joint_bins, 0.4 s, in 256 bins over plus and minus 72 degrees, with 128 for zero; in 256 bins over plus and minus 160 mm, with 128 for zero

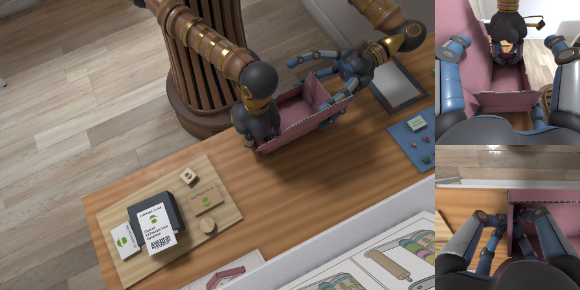R joints -10 7 -8 89 0 -94 -29, 580 -90 827, 3 0 -100, 69 73 2, 15, tips 0 -13 176, 22 1 174, 2 21 173, -10 -2 174. L joints 0 8 15 74 67 -100 32, 576 84 917, 1 -95 -32, -71 -23 67, 195, tips 0 107 179, 107 1 179, -1 -107 178, -108 0 178. Torso joints 568. Base. Camera 837 -271 1601, -33 8 -94, 42 90 -7

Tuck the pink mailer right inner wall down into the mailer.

128 134 128 120 129 130 127 0 128 128 128 128 127 128 128 128 128 129 129 126 129 135 128 119 126 129 126 234 128 128 128 128 128 128 128 128 128 128 128 128 128 128 128 128
